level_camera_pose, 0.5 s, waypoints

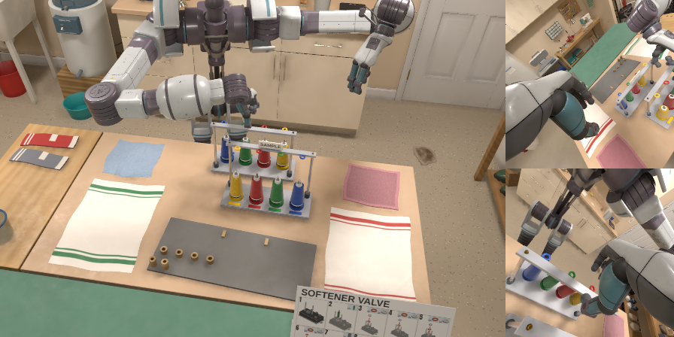R 7 1082 1396, 23 97 0, 20 -5 98, 39, tips 22 17 144, 22 98 145, 9 54 93. L 369 867 1316, 0 100 0, 54 0 84, 46, tips 21 -25 153, 34 -91 155, 9 -91 154. Base. Camera 1372, 1 69 72, 100 -1 0
R502771599523597500520495598039t500500500i500500500m500500500 L592717579500600500554500584046t500500500i500500500m500500500 B500500500

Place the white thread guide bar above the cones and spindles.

R478755608523597501520494598038i500499499
